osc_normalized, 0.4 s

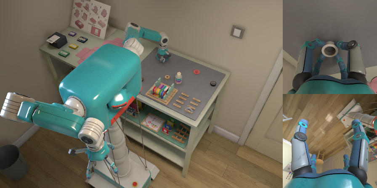R 316 -385 509, 0 0 -100, 0 100 0, 126, tips 0 -73 123, 72 0 123, 0 72 123, -72 0 123. L -53 733 23, 1 0 -100, 39 -92 0, 36, tips 0 25 122, 25 0 123, 0 -25 122, -25 0 122. Base. Camera 733 -674 1443, -38 53 -75, 83 55 -3

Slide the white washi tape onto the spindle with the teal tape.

[0.000, 0.000, 0.000, 0.000, 0.000, 0.000, -1.00, 0.000, 0.000, 0.000, 0.000, 0.000, 0.000, 0.000, 0.000, 0.000, 0.000, 0.000, 0.000, 0.063, -0.028, 0.111, -0.008, 0.027, -0.027, 0.69, 0.000, -0.050, -0.034, -0.068, 0.000, -0.051, 0.000, 0.066, -0.047, 0.068, 0.000, -0.047, 0.000, 0.000, 0.000]
